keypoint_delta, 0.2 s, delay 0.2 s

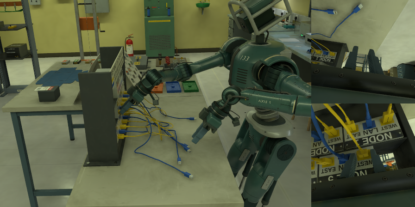R -168 558 1357, -71 71 0, 0 0 -100, 35. L 128 557 1058, -58 81 7, -13 -1 -99, 25. Base. Camera 1615, -1 37 93, 100 3 0

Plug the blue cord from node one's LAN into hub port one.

R502495500501501499501501499 L500500500 B500500500
